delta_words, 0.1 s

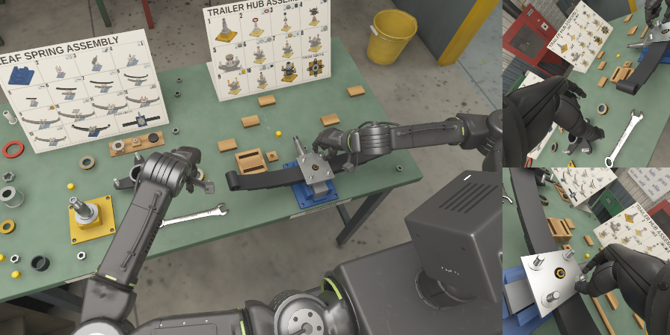R 228 876 531, -5 100 4, -75 -7 66, 11, tips 13 24 105, 13 57 106, 6 38 61, -8 35 55, -18 34 50. L -111 755 396, 0 100 0, -14 0 -99, 45, tips 13 0 104, 13 -79 106, 6 -37 62, -8 -34 55, -18 -33 50. Base. Camera 988, 3 88 48, 100 -3 0

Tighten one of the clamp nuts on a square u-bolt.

R right 0 close 4t488504500i512496500m500500499r500500500l500500500 L right 0 close 1t500500500i500500500m500500499r500500499l500500500 B500500500
